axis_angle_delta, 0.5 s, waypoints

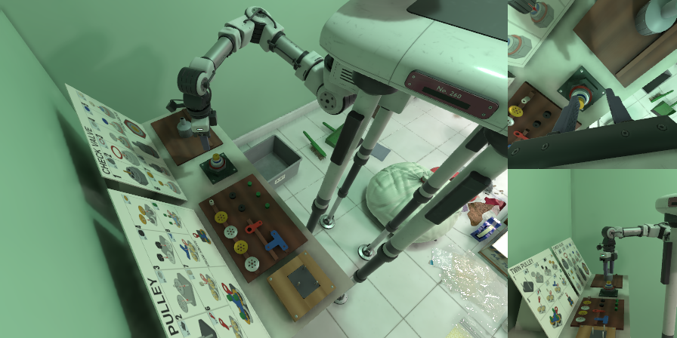R 489 352 109, -1 0 -100, 72 -69 -1, 46. Base. Camera -26 678 744, 41 -44 -80, -74 -68 -1

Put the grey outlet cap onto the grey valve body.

position: 9.8 -1.8 1.0; rotation: 0.02 0.00 1.00 47.4; gripper: 6.8
base: 0.0 0.0 0.0
